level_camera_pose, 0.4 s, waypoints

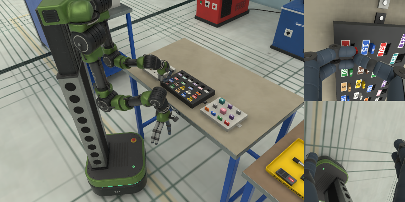R -15 1004 854, -12 89 -44, -52 -43 -73, 126, tips 0 -75 146, 12 74 147, -12 74 147. L 34 1022 1358, 22 96 17, 77 -28 58, 0, tips 0 8 128, 12 -6 130, -12 -7 130. Base. Camera 1080, -5 66 75, 100 7 0
R496751463488589456448457427126t500500500i500500500m500500500 L509755590522596517577472558000t500500500i500500500m500500500 B500500500

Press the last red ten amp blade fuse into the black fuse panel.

L508760590521597515577474558000t500498499i500502499m500501499
